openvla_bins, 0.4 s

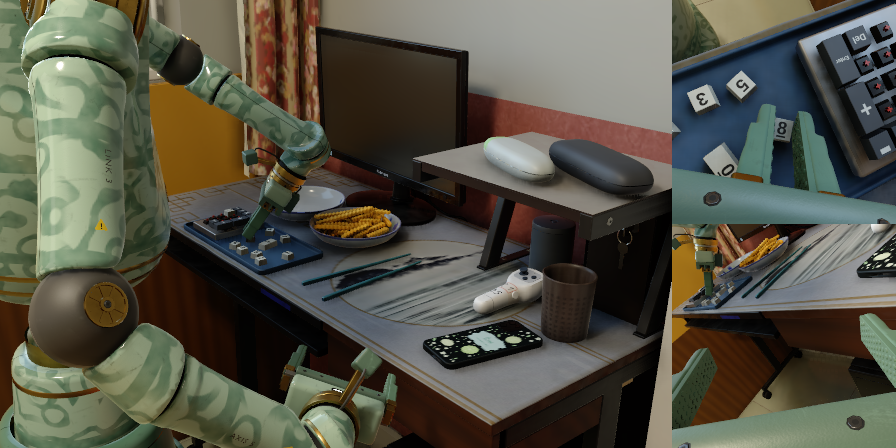R 11 189 1018, 14 -25 96, 95 30 -5, 110. L -170 13 1558, -56 78 27, -3 -34 94, 15. Base. Camera 579, -1 -94 -35

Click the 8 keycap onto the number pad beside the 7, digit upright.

128 128 128 128 128 128 255 127 100 121 128 173 146 0 128 128 128
